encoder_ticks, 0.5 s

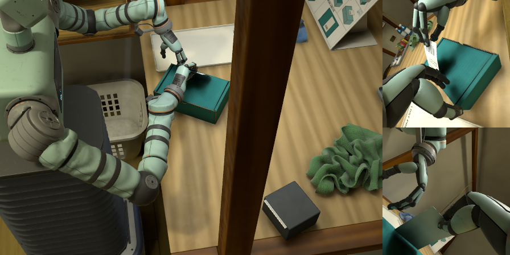R joints 49 24 -68 97 -45 -32 104, 480 132 955, 58 61 -54, 30 46 84, 0, tips 11 35 104, 15 42 105, 3 43 105. L joints 21 39 -7 118 90 -112 28, 425 239 912, -10 10 -99, -72 68 14, 48, tips 13 -9 104, 18 -70 106, 4 -70 105. Torso joints 274. Base. Camera 309 -953 2082, 9 60 -79, 99 -17 -1
2609,2319,1269,3153,1540,1683,3234,0,11,35,104,15,42,105,3,43,105,2288,2491,1966,3396,3069,768,2366,48,13,-9,104,18,-70,106,4,-70,105,274,0,0,2048

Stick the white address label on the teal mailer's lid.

2510,2303,1307,3115,1240,1733,3421,0,14,52,96,16,30,100,4,38,103,2289,2491,1967,3396,3070,768,2367,48,13,-8,104,17,-70,106,4,-70,105,274,0,0,2048
